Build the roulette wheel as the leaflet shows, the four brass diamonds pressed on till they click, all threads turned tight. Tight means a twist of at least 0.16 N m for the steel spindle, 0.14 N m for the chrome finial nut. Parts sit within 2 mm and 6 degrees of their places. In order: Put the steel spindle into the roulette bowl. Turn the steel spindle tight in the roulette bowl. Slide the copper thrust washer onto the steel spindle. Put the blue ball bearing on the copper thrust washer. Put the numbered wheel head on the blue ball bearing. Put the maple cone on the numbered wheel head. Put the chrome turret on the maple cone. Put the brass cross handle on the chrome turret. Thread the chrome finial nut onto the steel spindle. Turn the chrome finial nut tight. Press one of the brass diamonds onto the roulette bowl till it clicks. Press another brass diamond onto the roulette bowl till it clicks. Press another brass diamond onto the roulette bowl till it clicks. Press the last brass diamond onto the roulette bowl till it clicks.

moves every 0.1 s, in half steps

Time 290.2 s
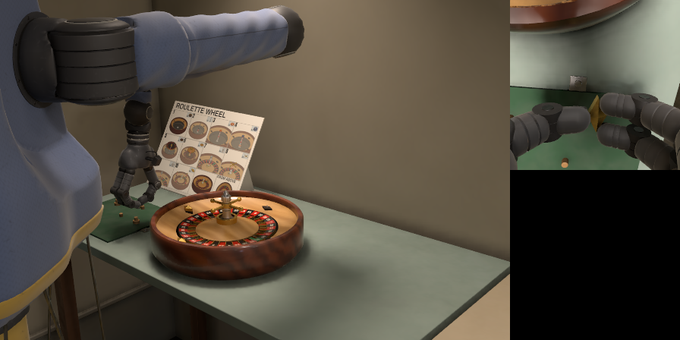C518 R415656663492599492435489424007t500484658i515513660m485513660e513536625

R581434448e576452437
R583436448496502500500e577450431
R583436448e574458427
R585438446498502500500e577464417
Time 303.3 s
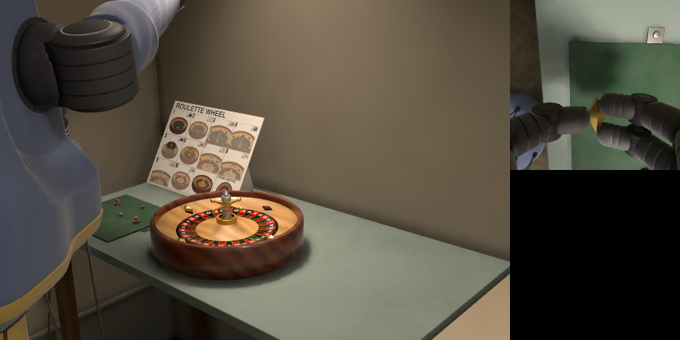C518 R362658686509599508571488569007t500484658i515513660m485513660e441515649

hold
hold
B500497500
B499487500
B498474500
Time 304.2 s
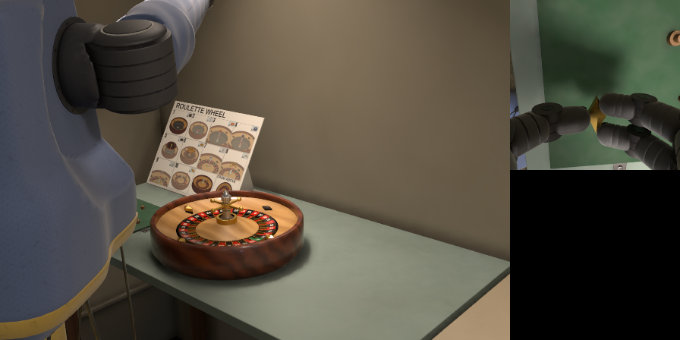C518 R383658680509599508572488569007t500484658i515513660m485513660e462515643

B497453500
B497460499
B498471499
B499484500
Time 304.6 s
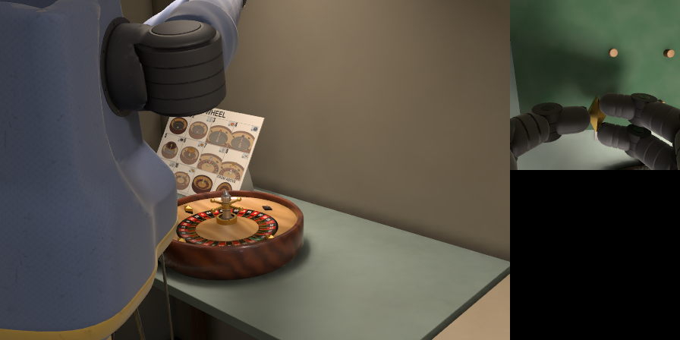C518 R399658675508599508572488569007t500484658i515513660m485513660e478515638

hold
R494500499500500498500
hold
hold
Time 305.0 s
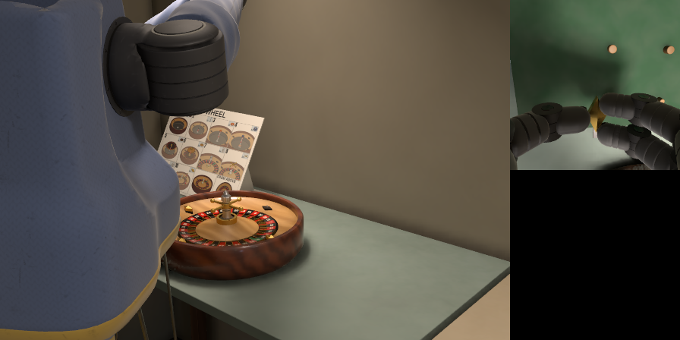C518 R400658675509599508571488569007t500484658i515513660m485513660e479515638

hold
R508480499
R522464505
R556462517502500498500
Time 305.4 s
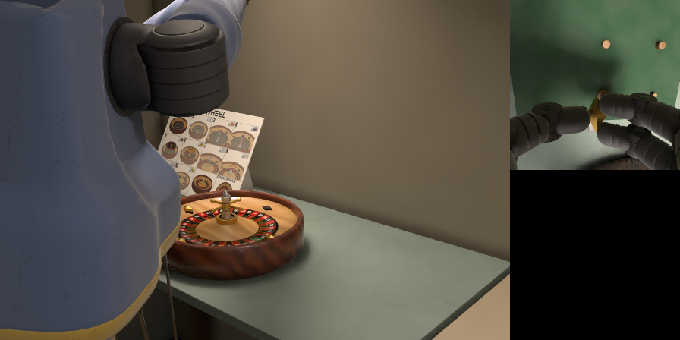C518 R403654675509599509572488569007t500484658i515513660m485513660e482512637

R592470526
R611480530502500498500
R619486533502500496500
R619488533503498494500
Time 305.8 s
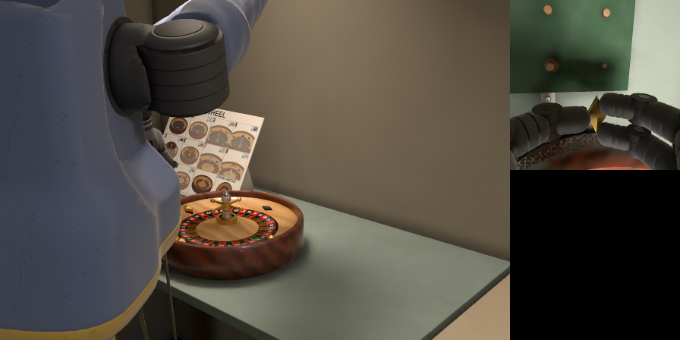C518 R426650682511599510571485569007t500484658i515513660m485513660e499506633

R617488533503498494500
R618490527505500495500
R620492521507500495500
R622494507507500493500e572484469
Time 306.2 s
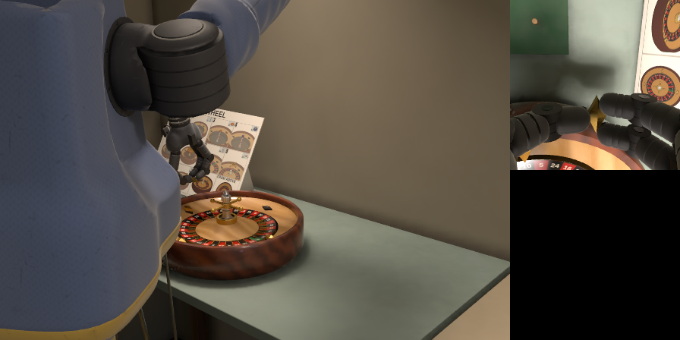C518 R453648689514598514570480569007t500484658i515513660m485513660e517503627

R622494493507500493500e571484467
R618496476507500493500e580486460
R614498460507500493500
R608500443505500493500
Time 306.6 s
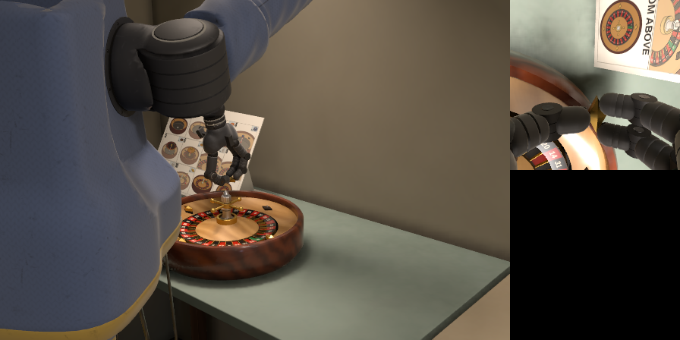C518 R480648684519596519569473568007t500484658i515513660m485513660e534499618

R601502430505498495500
R591506417
R579504413502500496500
R560502425e577522445
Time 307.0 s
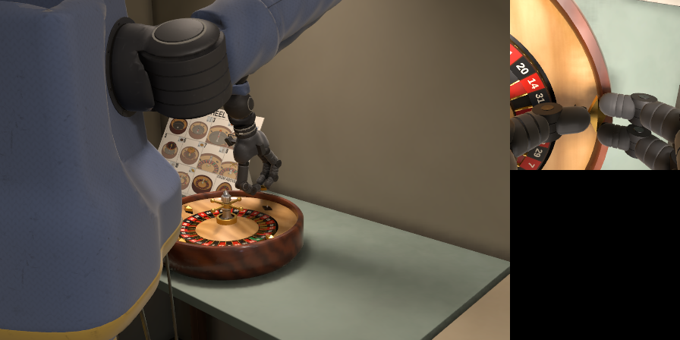C518 R499649670521595522567470567007t500484658i515513660m485513660e553497604

R540502440e577548451
R520502466e550542470
hold
hold
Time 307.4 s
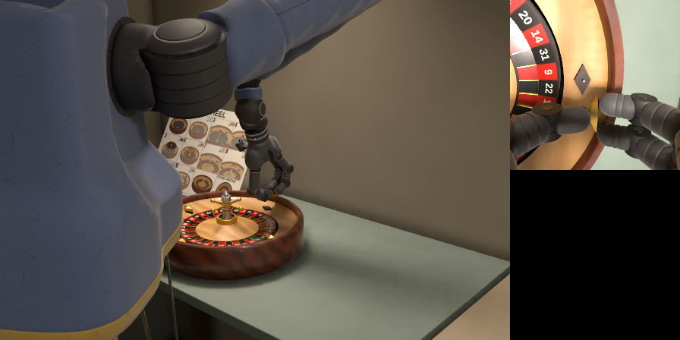C518 R507650659521595523567469567007t500484658i515513660m485513660e564504597

hold
hold
hold
R500498498
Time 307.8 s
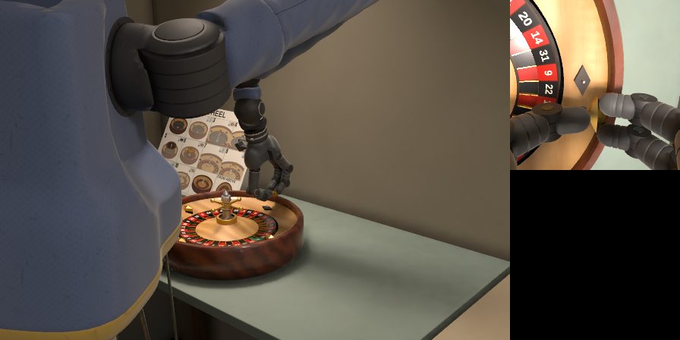C518 R507650659522595522567469567007t500484658i515513660m485513660e564503597

R500496498
R500496498
hold
hold
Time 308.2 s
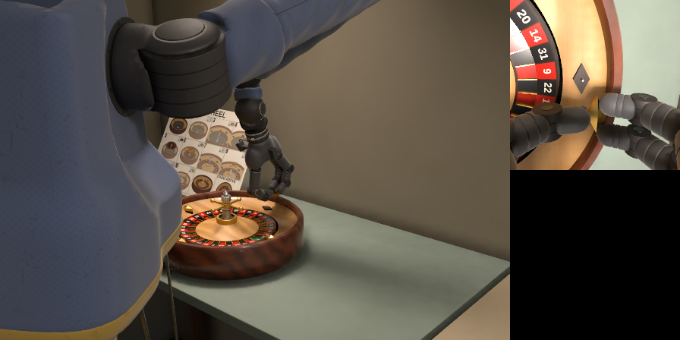C518 R508650659522595522567469567007t500484658i515513660m485513660e564503597

R483518506e505544509
R470536514t500501500i500498499e499570522
R472538513e489552525
R481528510
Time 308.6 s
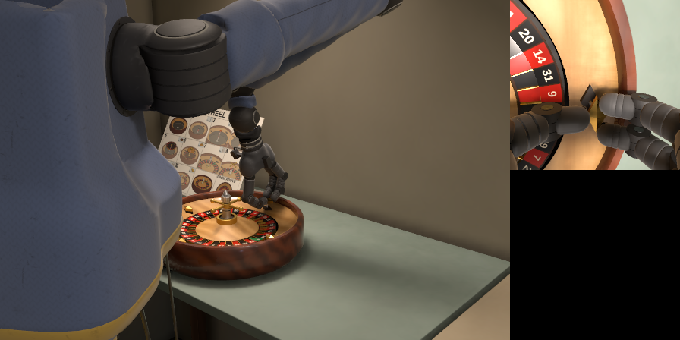C518 R504656662522595522567469567007t500484659i515513660m485513660e563512601

R490520503m500498499
R494512497
hold
Rt500501500
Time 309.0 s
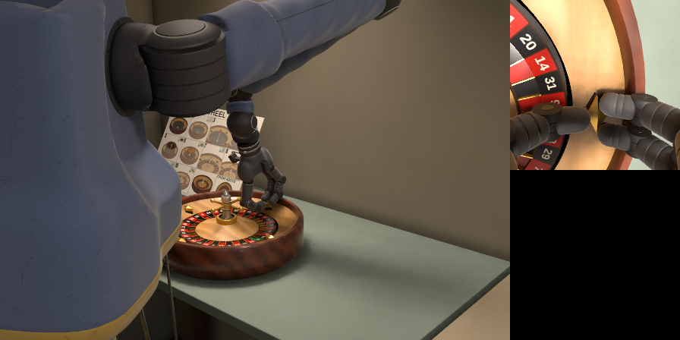C518 R502659662522595522567469567007t500484658i515513660m485514660e561515603

R498504500
hold
Ri500499500m500498499
Rm500499500
Rt500499500i500501500m500501500
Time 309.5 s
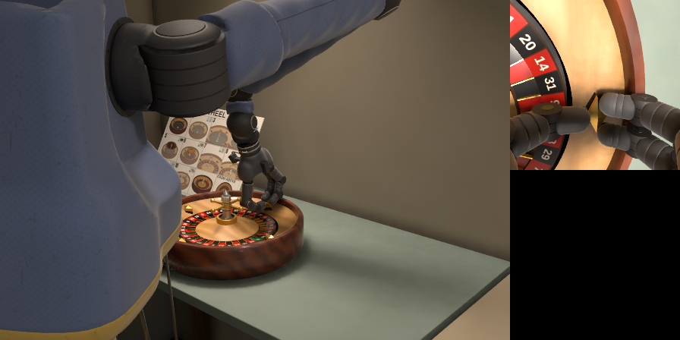C518 R502659662522595523567468567007t500484658i515513660m485514660e561515603

Rt500497500i500503500m500502500
Rt500496500i500504500m500504500
Rt500495500i500505500m500505500
Ri500507501m500507501
